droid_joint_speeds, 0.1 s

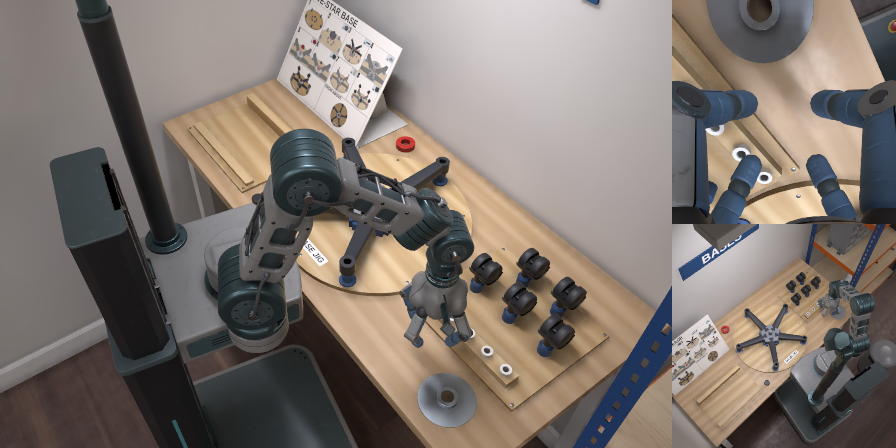R joints 96 -80 15 119 -1 46 -128, 360 -258 96, 0 1 -100, -38 93 1, 67, tips 0 -43 157, 43 0 157, 0 43 158, -43 0 157. Torso joints 585. Base. Camera -83 -820 1130, 27 63 -73, 91 -41 -1

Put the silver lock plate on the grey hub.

[0.12, 0.55, 0.36, -0.29, 0.01, -0.09, -0.53, 0.58, 0.000, 0.000, 0.000, 0.000, 0.000, 0.000, 0.000, 0.000, 0.000, 0.000, 0.000, 0.000, 0.000, 0.000, 0.000, 0.00]
